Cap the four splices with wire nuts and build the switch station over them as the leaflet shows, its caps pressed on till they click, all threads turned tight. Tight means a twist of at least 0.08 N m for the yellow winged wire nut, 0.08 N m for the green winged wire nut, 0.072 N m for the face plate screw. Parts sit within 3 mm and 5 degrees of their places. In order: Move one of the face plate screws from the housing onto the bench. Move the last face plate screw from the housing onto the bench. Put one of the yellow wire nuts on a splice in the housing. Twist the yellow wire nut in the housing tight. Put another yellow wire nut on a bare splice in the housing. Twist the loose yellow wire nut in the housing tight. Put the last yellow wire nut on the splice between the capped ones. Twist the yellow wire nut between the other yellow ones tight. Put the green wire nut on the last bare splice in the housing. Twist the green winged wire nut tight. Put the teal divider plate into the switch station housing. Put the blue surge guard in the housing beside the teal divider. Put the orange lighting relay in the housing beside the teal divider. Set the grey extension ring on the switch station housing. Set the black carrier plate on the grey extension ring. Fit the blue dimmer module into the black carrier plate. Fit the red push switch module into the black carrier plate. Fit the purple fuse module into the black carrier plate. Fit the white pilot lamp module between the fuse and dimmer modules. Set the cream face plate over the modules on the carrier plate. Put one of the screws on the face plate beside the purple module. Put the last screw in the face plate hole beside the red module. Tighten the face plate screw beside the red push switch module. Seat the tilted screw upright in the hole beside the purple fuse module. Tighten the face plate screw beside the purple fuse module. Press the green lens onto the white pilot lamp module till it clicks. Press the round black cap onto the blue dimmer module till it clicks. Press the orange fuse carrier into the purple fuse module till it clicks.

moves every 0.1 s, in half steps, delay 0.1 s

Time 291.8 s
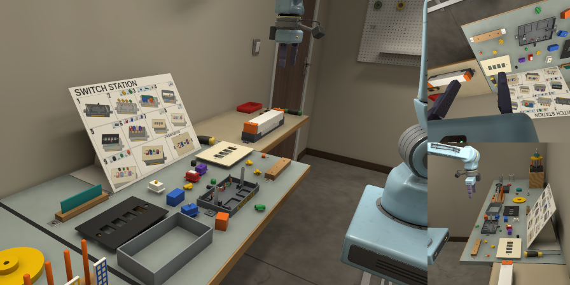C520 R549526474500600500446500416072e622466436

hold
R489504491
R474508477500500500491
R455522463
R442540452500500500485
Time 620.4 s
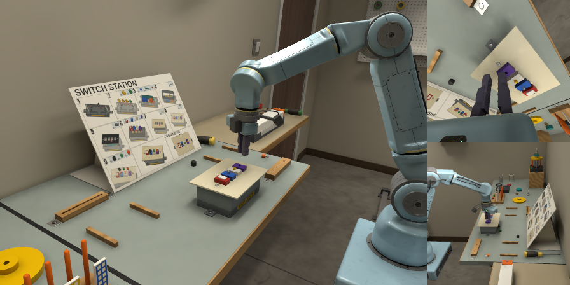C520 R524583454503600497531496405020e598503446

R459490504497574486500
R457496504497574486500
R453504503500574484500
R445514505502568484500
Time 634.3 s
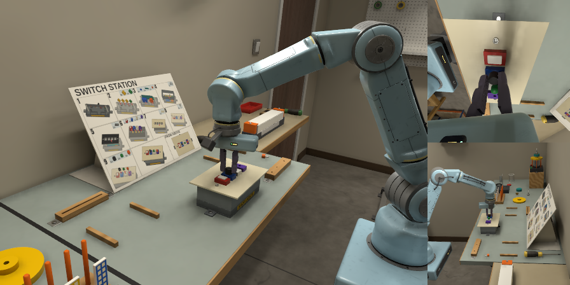C520 R512589435502600495404504529017e586508429

R500522500
hold
R500520498
hold
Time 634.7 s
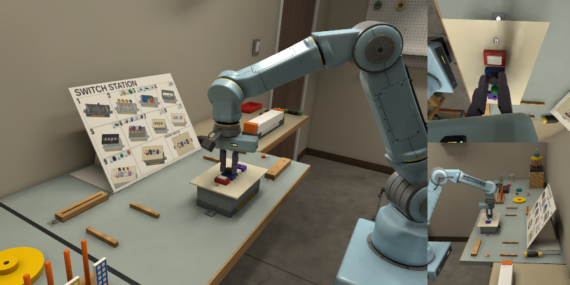C520 R512590435502600495404504529018e586508429

hold
R500514500
R498506500
R498502500
R498498500
hold
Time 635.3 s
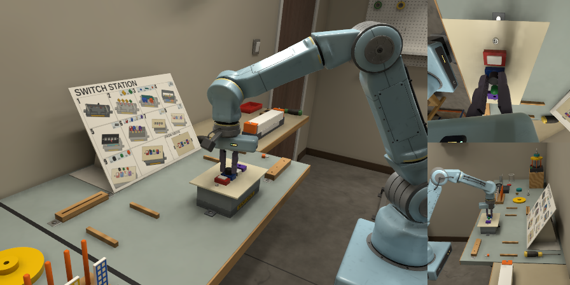C520 R512590435503600495404504529018e586508429

hold
hold
R500500500
R500500500500500500510
R500500500500500500507
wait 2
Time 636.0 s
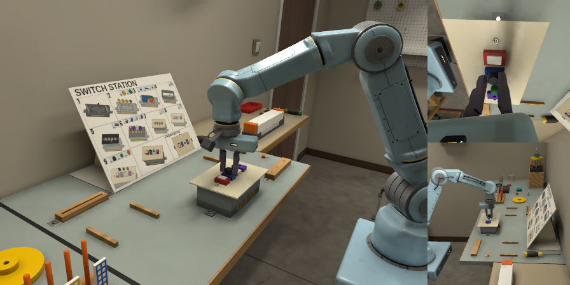C520 R512590435502600495404504529025e586508429

R500500500
R498490500
R498478500
R498468502
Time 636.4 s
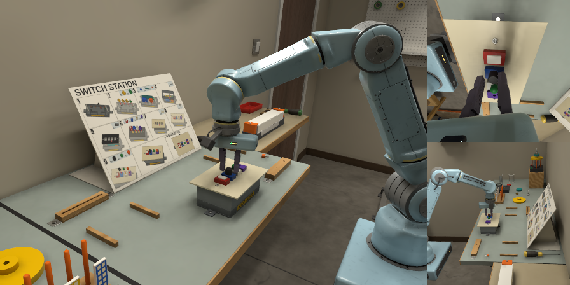C520 R512587435502600495404504529025e587507429

R499468506500500498500
R508474521498492496500
R520486542495482491500
R532498565491466485500
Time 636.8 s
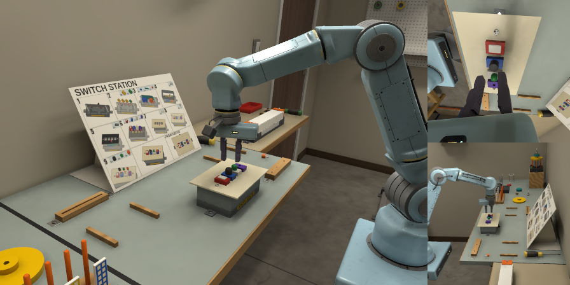C520 R514582440506600493403507523025e588507431

R540508580488452479500
R546512587482446476500
R546514587480444476500
R544516587476442478500
